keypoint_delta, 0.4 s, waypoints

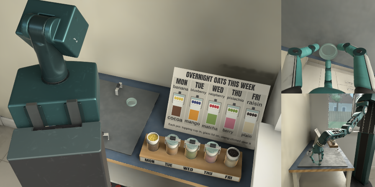R -348 1183 1215, 0 100 0, -47 0 -88, 58, tips 0 -37 152, 32 19 152, -32 19 152. Base. Camera 2012, -2 70 72, 100 2 0

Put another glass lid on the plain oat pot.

R500502500489500479511500520t500511498i487493497m513492497 B500500500
